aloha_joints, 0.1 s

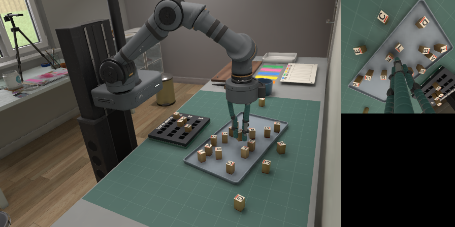R joints 52 -63 46 82 -16 61 10, 587 -47 61, 1 0 -100, -28 -96 0, 24. Torso joints 738. Base. Camera 791 -808 546, -48 76 -44, 87 48 -11
[0.916, -1.095, 0.797, 1.429, -0.287, 1.062, 0.182, 0.18, 0.738, 0.000, 0.000, 0.000]

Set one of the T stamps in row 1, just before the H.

[0.928, -1.132, 0.699, 1.498, -0.303, 1.103, -0.012, 0.11, 0.738, 0.000, 0.000, 0.000]
